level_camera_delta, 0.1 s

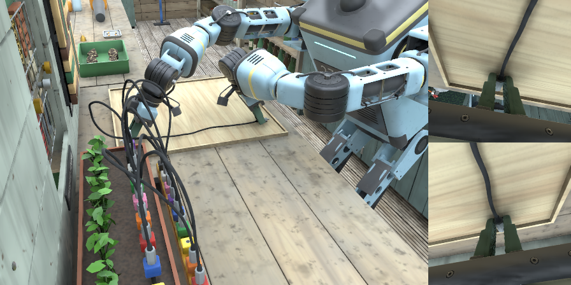R -244 556 949, -48 87 -14, 28 0 -96, 13. L 142 556 1065, 41 90 12, -28 0 96, 13. Base. Camera 577, 0 52 86, 100 0 0

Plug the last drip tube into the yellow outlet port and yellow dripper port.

R501498501500500500487 L499498499499500500487
